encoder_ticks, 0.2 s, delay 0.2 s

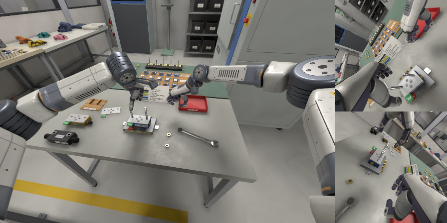R joints 104 27 -120 73 136 -42 -44, 644 -76 94, -1 0 -100, 36 93 0, 16, tips 17 25 107, 17 69 108, 6 44 74, -10 40 66, -22 39 60. L joints 84 33 -73 101 57 -92 41, 592 126 166, -4 25 -97, -96 27 11, 70, tips 15 -4 125, 21 -89 126, 4 -90 125, -12 -90 122, -27 -92 108. Torso joints 555. Base. Head -2 43. Camera 133 -4 532, 73 -3 -68, -4 -100 0
3231,2350,685,2878,3593,1571,1549,16,17,25,107,17,69,108,6,44,74,-10,40,66,-22,39,60,3004,2428,1218,3198,2695,1000,2520,70,15,-4,125,21,-89,126,4,-90,125,-12,-90,122,-27,-92,108,555,0,0,2048,2020,2537

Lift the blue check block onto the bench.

3231,2350,685,2878,3593,1571,1549,16,17,25,106,17,69,108,6,44,74,-10,41,66,-21,39,60,2953,2434,1197,3206,2647,1040,2536,70,15,-4,125,21,-90,126,4,-90,125,-12,-90,122,-27,-92,108,555,0,0,2048,2020,2537
